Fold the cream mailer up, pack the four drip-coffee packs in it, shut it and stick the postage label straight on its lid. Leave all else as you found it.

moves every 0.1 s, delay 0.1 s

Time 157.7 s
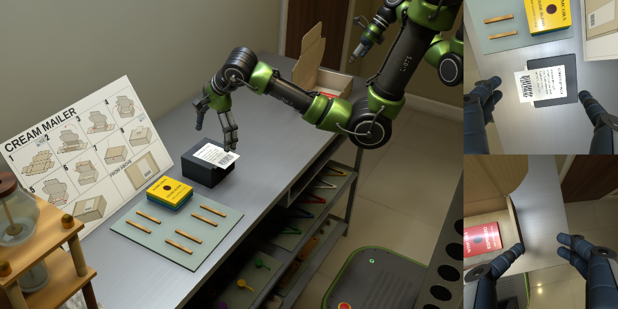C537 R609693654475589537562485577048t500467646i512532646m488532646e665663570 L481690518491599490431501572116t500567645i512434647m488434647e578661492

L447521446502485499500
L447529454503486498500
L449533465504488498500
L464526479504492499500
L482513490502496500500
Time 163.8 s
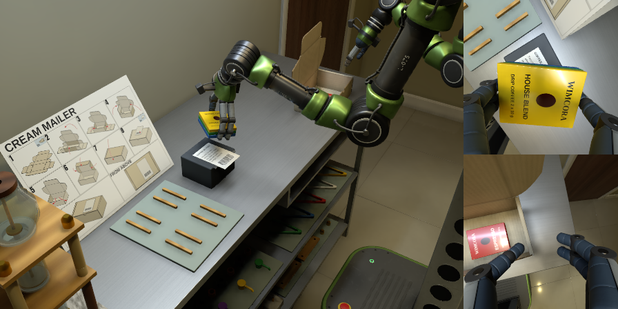C537 R603693649478589539563483576048t500467646i512532646m488532646e667663568 L487688536481598492469501595096t500557646i512443647m488444647e580661494

R472499467500502499500 L552500554501524499500
R474499466501502500500 L555502551501524499500
R476499465 L558503548501524498500
R478499464500501502500 L562504543501524498500
R479499463 L564506539500524497500
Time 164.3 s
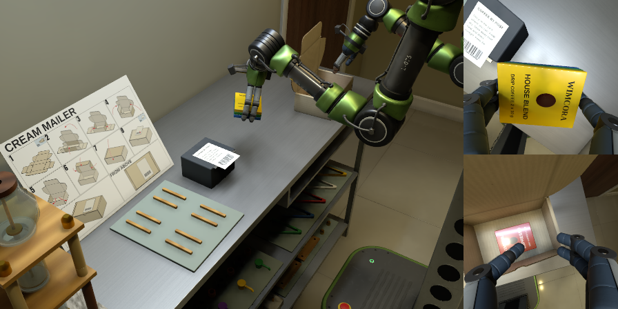C537 R591693635481590540565481574048t500467646i512532646m488532646e673662567 L510689560481598500505501600096t500557646i512443647m488444647e587662496

R481499461499501502500 L567507534500524497500
R484500460 L569509530500524497500
R486500460499500502500 L571510523500524497500
R488500462499500503500 L568511517499523497500
R492500473 L548508509499517497500
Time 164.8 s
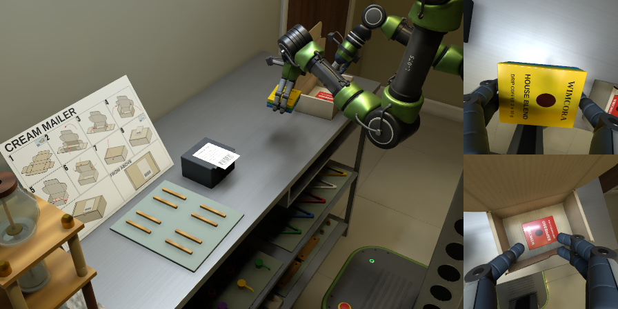C537 R582693618480589540566483573048t500467646i512532646m488532646e679661569 L540692575485599506541501591096t500557646i512443647m488444647e595663493

R496500486 L524504504
hold
hold
hold
hold
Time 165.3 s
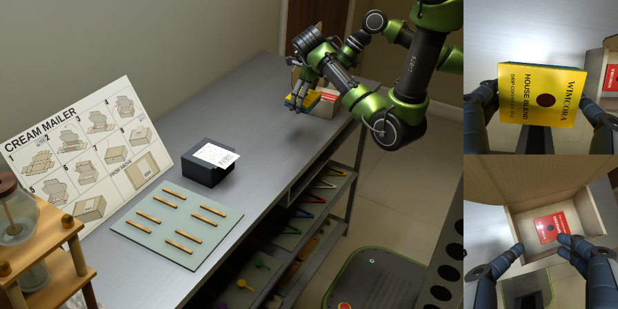C537 R580693611478589539567484573048t500467646i512532646m488532646e681661570 L552695578488599507554501584096t500557646i512443647m488444647e597663491

R502499499
R503499499
hold
L500500499
hold
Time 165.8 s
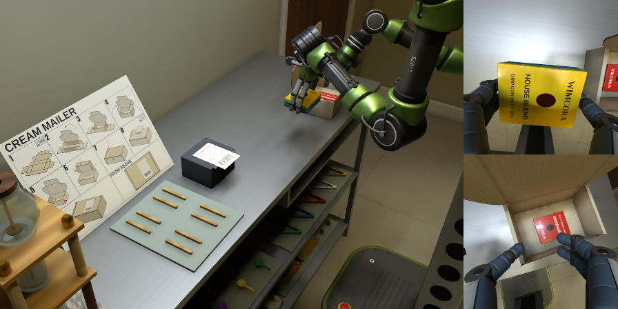C537 R580693611478589539567485573048t500467646i512532646m488532646e682661570 L552695578489599507554500584096t500557646i512443647m488444647e597663491

hold
L501499499
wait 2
L501499499 B500499500
B500497501
B500495501
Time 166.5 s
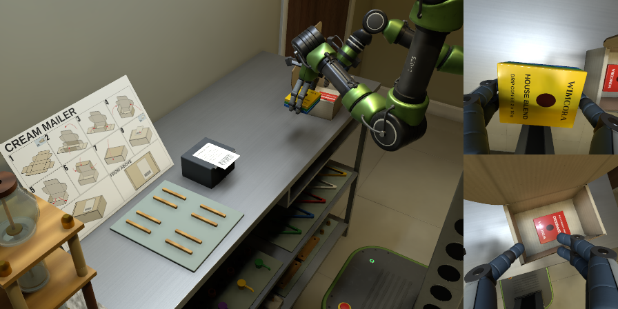C537 R580693611478589539567485573048t500467646i512532646m488532646e682661570 L552695578489599507554500584096t500557646i512443647m488444647e597663491

B500494501
B499492501
B499491501
B499491501
B500491502
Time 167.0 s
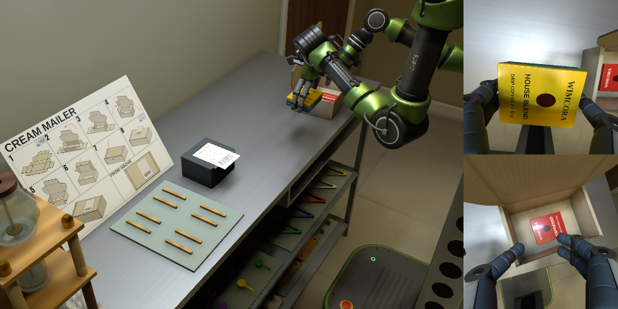C537 R582693614478589539566485573048t500467646i512532646m488532646e684661573 L554695580489599507554500584096t500557646i512443647m488444647e599663494

B500490502
B500489502
B499490501
B499490501
R502499499 B499491501
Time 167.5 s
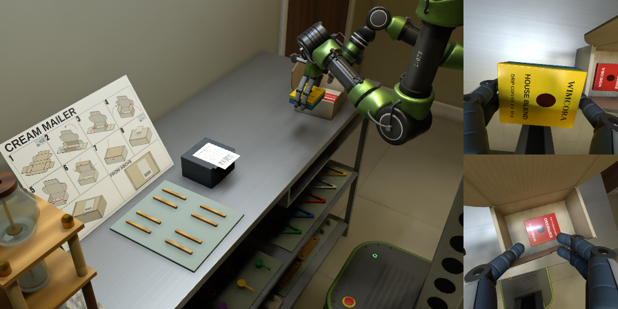C537 R585693618477589539566485574048t500467646i512532646m488532646e687661578 L556695584489599507553500585096t500557646i512443647m488444647e603663498

B500492502
B500494502
B500494501
B500496500
B500497500
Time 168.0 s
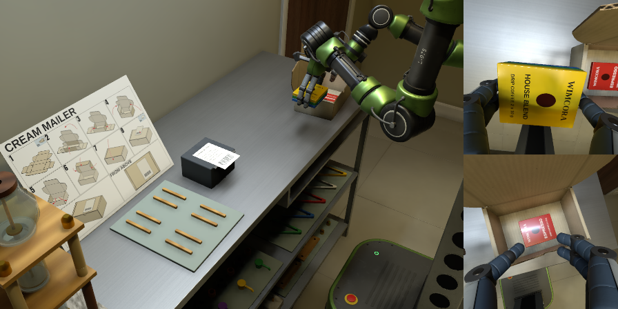C537 R587693621477589539565485574048t500467646i512532646m488532646e689661581 L559695587488599507553500585096t500557646i512443647m488444647e605663501

hold
hold
B500498501
B499496501
B499494501
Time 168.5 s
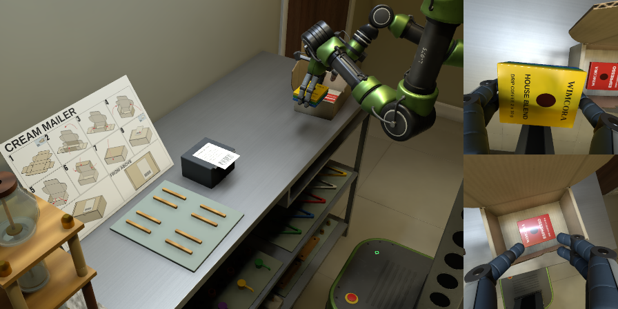C537 R587693621477589539565485574048t500467646i512532646m488532646e690661582 L559695587488599507553500585096t500557646i512443647m488444647e606663502

B500493501
B500492501
B499491501
B499490502
B500490502
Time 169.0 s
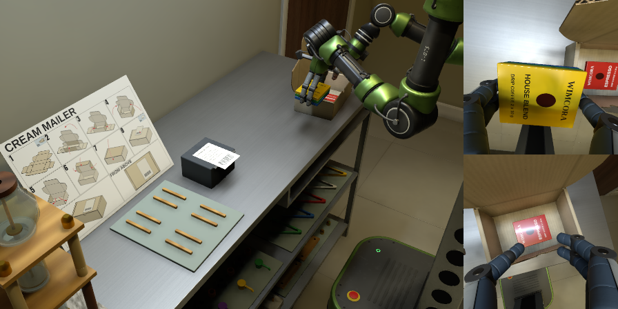C537 R589693624477589539565485574048t500467646i512532646m488532646e692661585 L562695590488599507552500585096t500557646i512443647m488444647e608663505

B500490502
B499490501
B499490501
B500491501
B500492502
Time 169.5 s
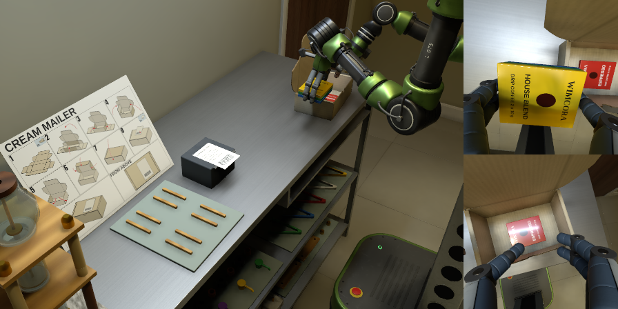C537 R592693628477589539565485575048t500467646i512532646m488532646e695661590 L564695594488599507552500586096t500557646i512443647m488444647e612663509

B499493501
B499494501
B500496501
hold
hold
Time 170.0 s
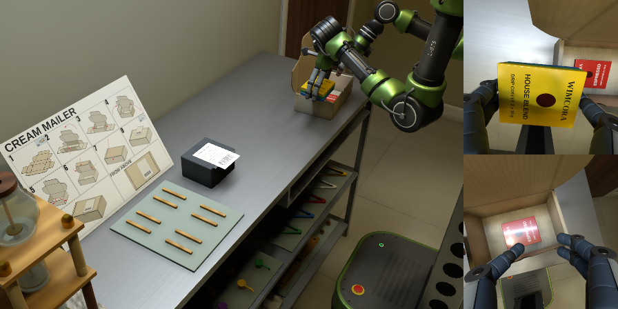C537 R594693631477589538564485575048t500467646i512532646m488532646e697661593 L566695597488599506551500586096t500557646i512443647m488444647e614663511

B500499500
B500497500
B500495500
B499494501
B499493501
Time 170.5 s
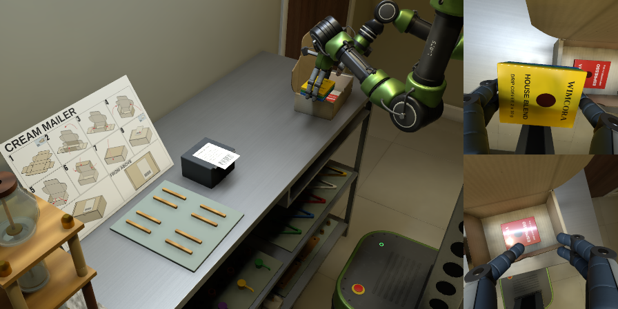C537 R594693632477589539564484575048t500467646i512532646m488532646e697661594 L567695597488599507551500586096t500557646i512443647m488444647e614663512

B500492501
B500491502
B499490502
B499490502
B500490501
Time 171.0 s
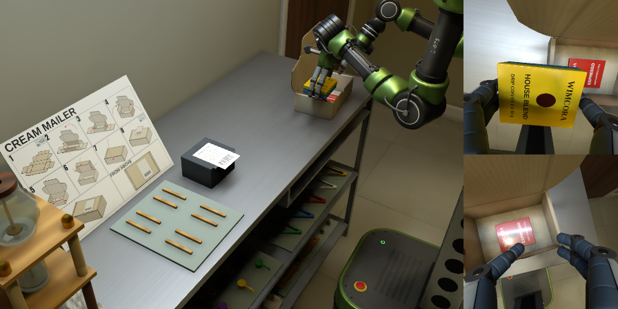C537 R596693635476589538564485575048t500467646i512532646m488532646e699661598 L569695600488599506551500586096t500557646i512443647m488444647e617663516

B500490501
B499490502
B499491502
B500492501
B500493501
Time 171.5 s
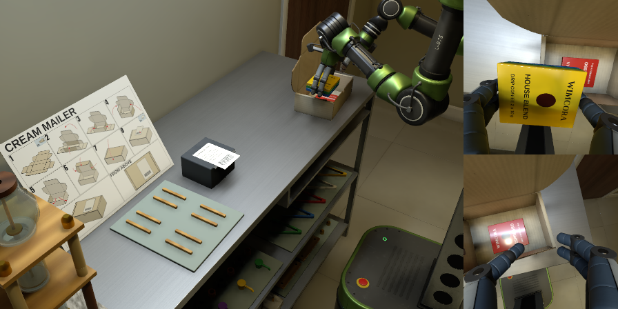C537 R599693639476589538563485576048t500467646i512532646m488532646e702661602 L572695604488599506550500586096t500557646i512443647m488444647e621663520

B500494501
B499495501
hold
hold
B500499500
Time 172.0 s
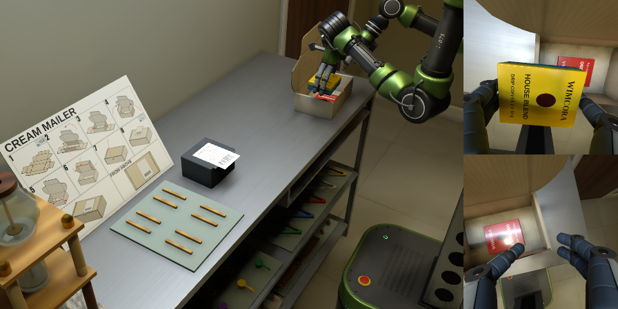C537 R600693641476589538563485576048t500467646i512532646m488532646e704661605 L574695607488599506550501587096t500557646i512443647m488444647e622663522

B500498500
B500496501
B500495501
B500493501
B500492501
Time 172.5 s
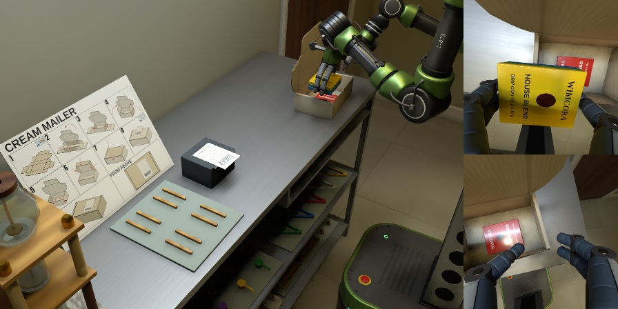C537 R601693642476589538563484576048t500467646i512532646m488532646e704661606 L574695607488599506550500587096t500557646i512443647m488444647e623663523

B499491501
B499490502
B500490502
B500490502
B499490501
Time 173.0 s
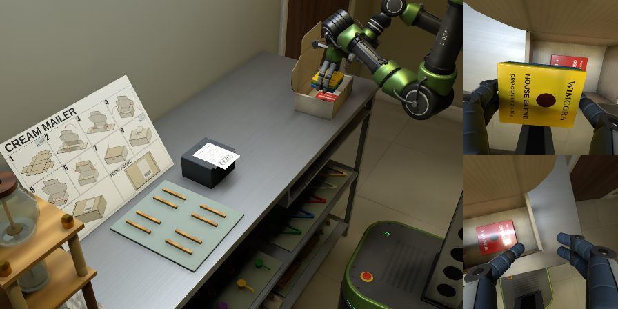C537 R603693646476589538563485577048t500467646i512532646m488532646e707661610 L577695611488599506549500587096t500557646i512443647m488444647e626663527

B499490501
B500491501
B500492502
B499492502
B499494501
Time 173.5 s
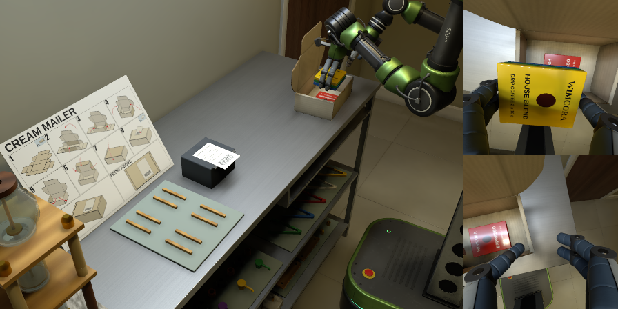C537 R606693650475589538562485577048t500467646i512532646m488532646e710661615 L579695615488599506549500587096t500557646i512443647m488444647e629663531

B500495500
hold
hold
B500499501
B500496501
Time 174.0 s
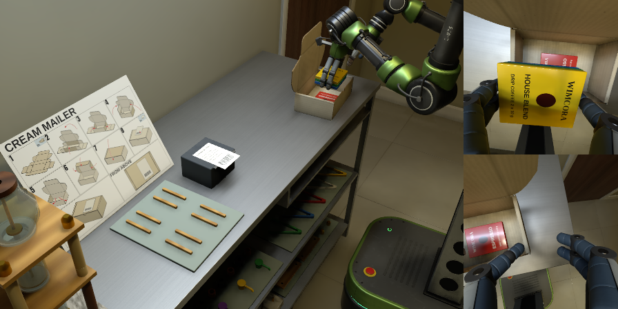C537 R607693652475589538562485577048t500467646i512532646m488532646e711661616 L580695616488599506549501587096t500557646i512443647m488444647e630663533

B499494501
B499492501
B499491501
B500491501
B500492501
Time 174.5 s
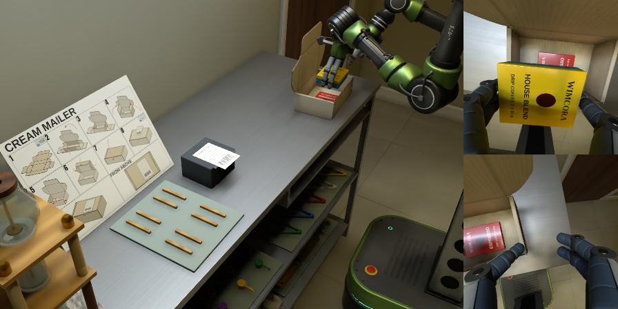C537 R608693654475589538562485577048t500467646i512532646m488532646e712661619 L582695618488599506548500588096t500557646i512443647m488444647e633663535

B500494501
hold
hold
hold
hold
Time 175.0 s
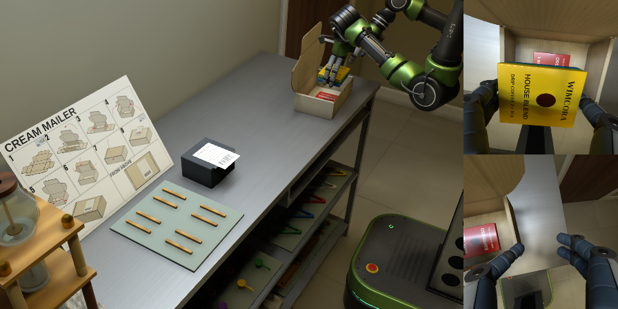C537 R610693656475589537562485577048t500467646i512532646m488532646e714661621 L583695621488599506548501588096t500557646i512443647m488444647e634663537

hold
hold
L499511514
L497523526
L495537527500499501500
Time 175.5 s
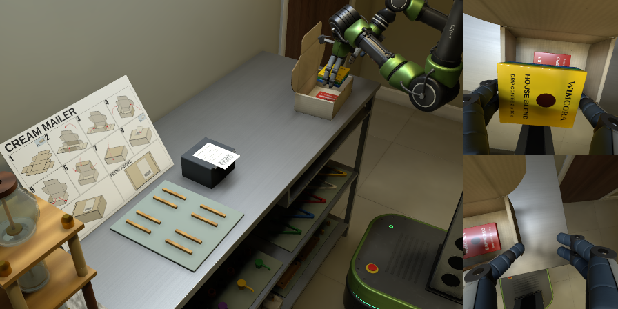C537 R609693656475589538562485577048t500467646i512532646m488532646e714661621 L583696621488599506548500588096t500557646i512443647m488444647e633663538

L495543518
L496543508
L497537503
L499530500
L500523499
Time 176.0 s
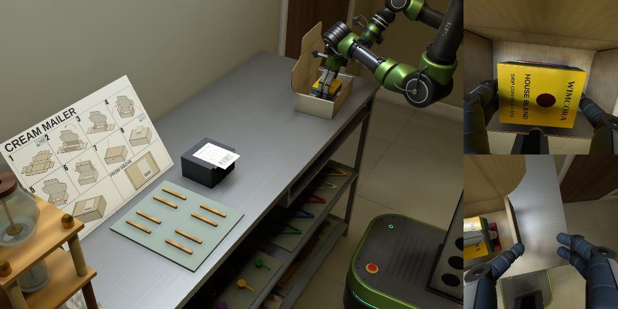C537 R609693656475589538562485577048t500467646i512532646m488532646e714661621 L581713629488599505547501588096t500557646i512443647m488444647e631663541

L500514499
hold
L500501500
hold
hold
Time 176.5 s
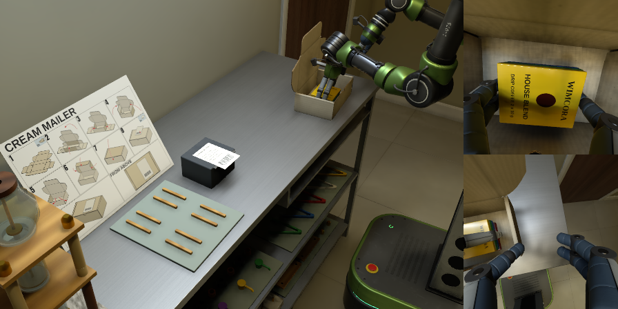C537 R609693656475589538562485577048t500467646i512532646m488532646e714661621 L580720630487599506547501588096t500557646i512443647m488444647e631663541

Li500503500m500502500
Lt500499500i500501500m500501500
Lt500501500i500499500m500499500
Lt500503500i500498500m500498500
Lt500504500i500496500m500496500
Lt500504500i500495500m500495500
Lt500508500i500493500m500493500
hold
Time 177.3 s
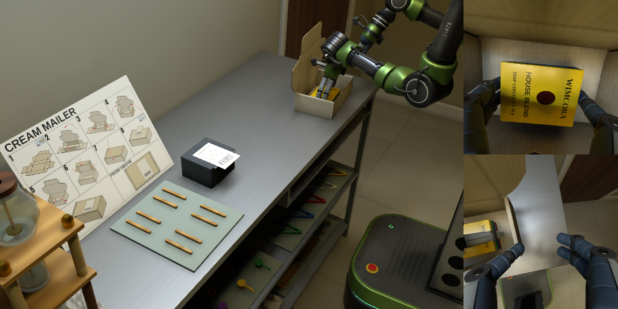C537 R609693656475589538562485577048t500467646i512532646m488532646e714661621 L580720630487599506547501588104t500561646i512440647m488440647e631663541

hold
hold
L501497499
L503481498
L505463497
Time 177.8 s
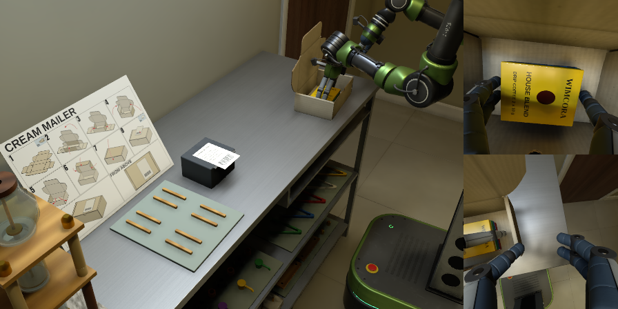C537 R609693656475589538562485577048t500467646i512532646m488532646e714661621 L580719629487599506547501588116t500567645i512435647m488435647e631663541

L509450495
L514448492
L518449490
L519453489
L514468492
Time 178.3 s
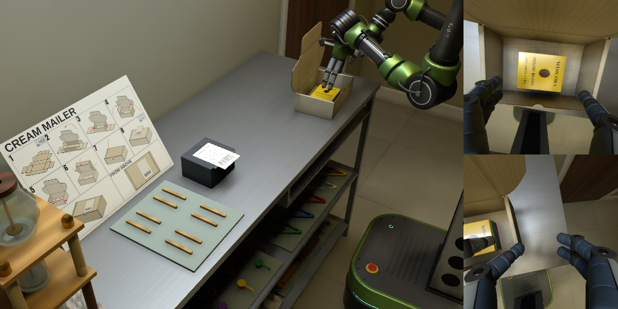C537 R609693656475589538562485577048t500467646i512532646m488532646e714661621 L586698627487599506547501588116t500567645i512435647m488435647e633663539

L508484495
hold
hold
hold
R502503514496494500500 L495503477502506501500t500496500i500504500m500504500
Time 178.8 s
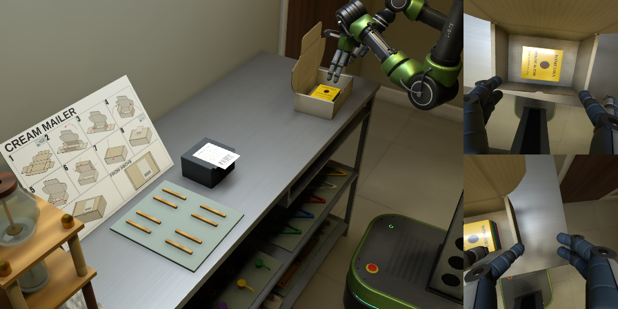C537 R609693656475589538562485577048t500467646i512532646m488532646e713661621 L588692625487599506547501588116t500567645i512435647m488435647e633663538

R503505528493488501500 L487505456504512504500t500488500i500512500m500512500
R498502533492483503500 L471499448508514508500t500488500
R490495526493480506500 L457490454511512512500t500489500i500511500m500511500
R481486517496479509500 L446481463513510515500t500489500i500512500m500512500
R474480510498479512500 L443478468513509517500t500488500i500512500m500512500
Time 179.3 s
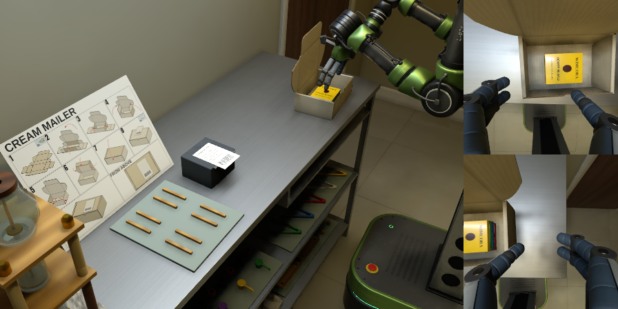C537 R607693666465591523544495590048t500467646i512532646m488532646e705662620 L577691609479596519561497579090t500554646i512447647m488447647e640663531

R469473504500480514500 L447477471514510519500t500488500i500512500m500512500
R468470500502482514500 L456479474514512520500t500488500i500512500m500512500
R477477498502488510500 L473486482510509515500t500488500i500511500m500511500
R489488498 L488493491505505508500t500493499i500506499m500506499
R498496499 Lt500498500i500502500m500503500
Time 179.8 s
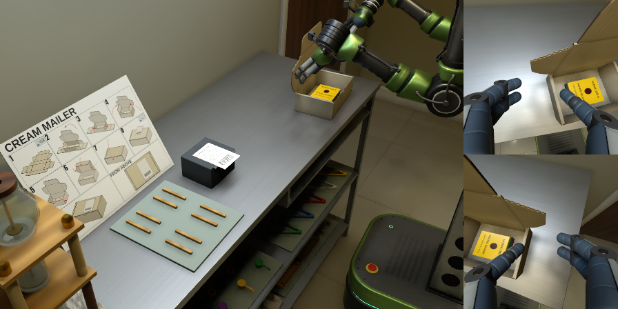C537 R595683667445582511520500598048t500467646i512532646m488532646e694663627 L557682598461582541573499569054t500536646i512465647m488465647e641663531

R501499500500500501500 Lt500493499i500505499m500505499
R501499500 L501499500t500484496i500513498m500512498
R499500501500499500500 L499499501500501500500t500496500i500503500m500503500
R490500505500494500500 L490500504500506500500t500504501i500498501m500498501
R481500510500488500500 L480500509500512500500
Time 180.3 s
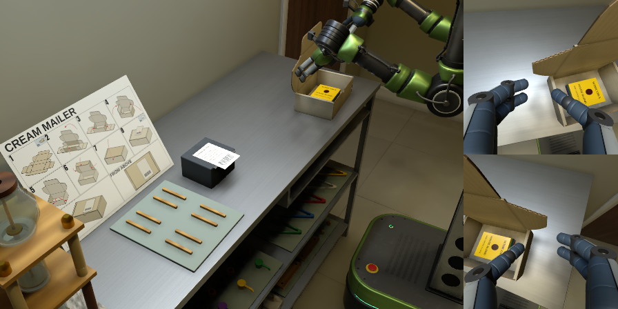C537 R594682667444582511518500598048t500467646i512532646m488532646e694663628 L556682598461582542574500568036t500526644i512473646m488473646e641663531

R474500513500484500500 L473500513500516500500
R472499512500483500500 L473500516500516500500
R474499503500487500500 L482499519500513500500
R478498492500491500500 L494498522500509500500
R483498482500495500500 L505498524500506500500
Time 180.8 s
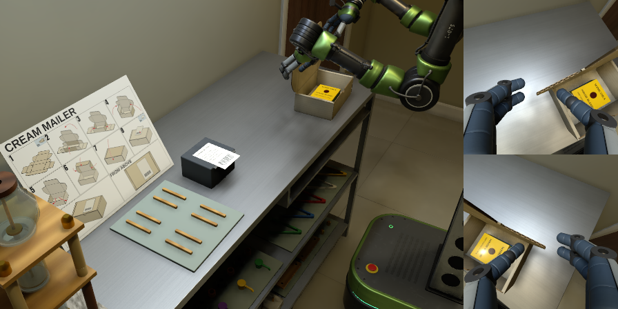C537 R582683671443582498497500600048t500467646i512532646m488532646e680662638 L546682606471582550586500551047t500533645i512468647m488468647e625663538

R486498479 L510498523
R491499484 L509499516
hold
hold
hold
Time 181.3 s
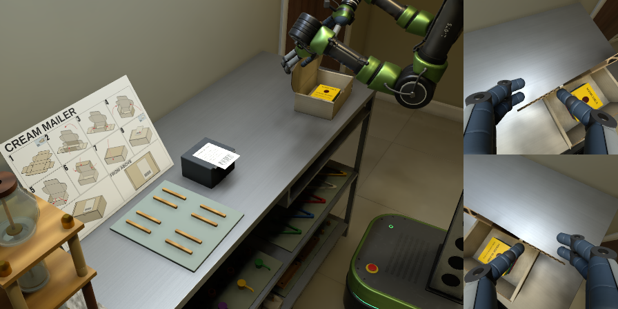C537 R577682665443582496494500600048t500467646i512532646m488532646e677662639 L549682613473582550588500547047t500533645i512468647m488468647e622662540

hold
hold
hold
R502500499499507499500 L502500499499493498500
R503500499498515497500 L504500498499485496500
R505500498496520496500 L506500498498479495500
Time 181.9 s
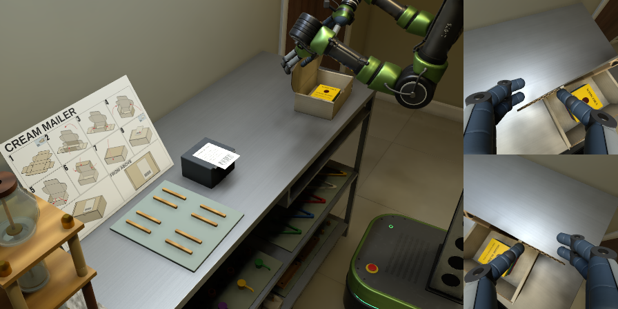C537 R577682665443582498498501600048t500467646i512532646m488532646e678662639 L548682613472583549586499551047t500533645i512468647m488468647e623662540

R506499497496522496500 L507499497498478495500
R506499496495522496500 L507498498499478495500
R505499495495522496500 L507499499500478494500
R504498495495522497500 L507498500501478494500
R504498493495522498500 L508498500501478494500
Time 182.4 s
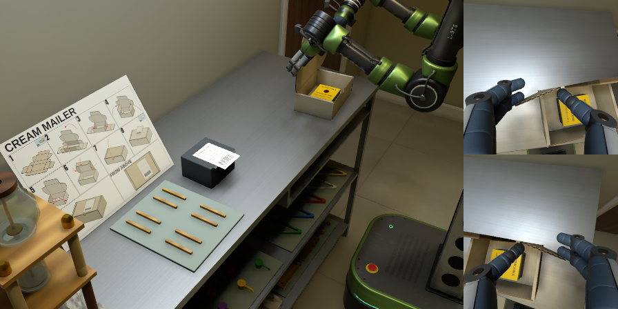C537 R580683664451586510531507595048t500467646i512532646m488532647e683663634 L551682612465586536564494577048t500533645i512468647m488468647e629663537

R503498491494523499500m500499500 L509497502502478494500
R502497488493522499500 L511497504503478494500
R500497485493521500500 L512497508504479495500t500501500
R498497483493518501500m500497500 L513498511505481495500m500503499
R496498482495514502500 L513498513505486497500
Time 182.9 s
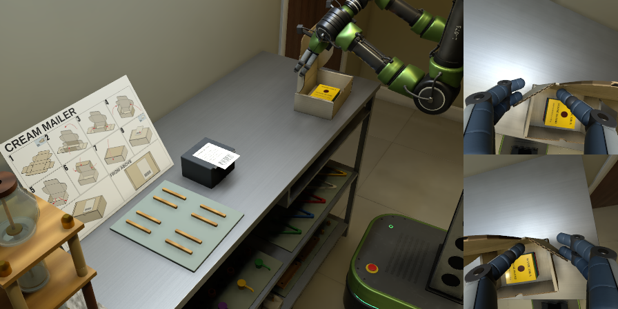C537 R580682660457589517560514579049t500467646i512532646m488535647e688663630 L555682614463589527535486593049t500533645i512468647m488464647e635663534

R495498483496510503500m500494499 L512498514504490498500m500506499
R494499483497506502500 L511499514503494499500m500507499
R494499484498504502500m500493499 L510499513502496499500
R497500488501500501500m500493499 L509500508500500502500m500508499
R501502492504496501500m500493499 L508501503498503504500
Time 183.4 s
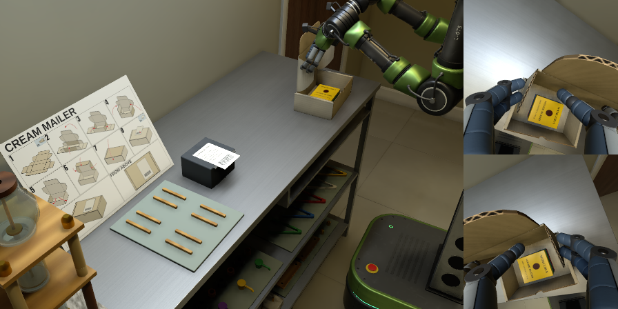C537 R578681653457589518569520569049t500467646i512532646m488534647e691663629 L559681620462589526522481596049t500533645i512468647m488466647e637663533

R503501495504496500500m500493499 L506501500498504504500m500507499
hold
R502500498501499500500
R501500499
hold
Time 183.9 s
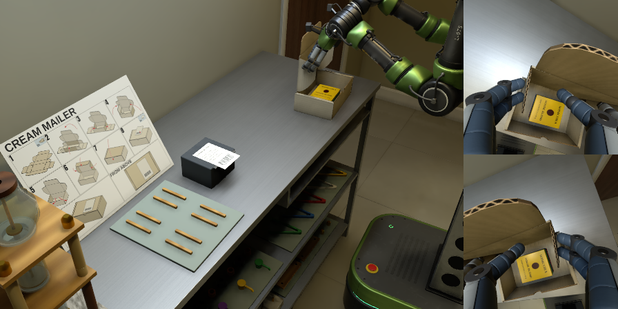C537 R578682651456588520566517573047t500467646i512532646m488531646e692663628 L561682620459588526526484595048t500533645i512468647m488468646e638663532

hold
Rt500504500i500496500m500498500 Lt500496500i500504500m500503500
Rt500505500i500495500m500499500 Lt500495500i500505500m500501500
Rt500505500m500500501 Li500505500m500500501
Rt500505500i500495500m500499500 Lt500495500i500505500m500501500
Rt500505500i500501500m500499500 Lt500495500i500500499m500501500
Rt500505500 Lt500495500i500500499
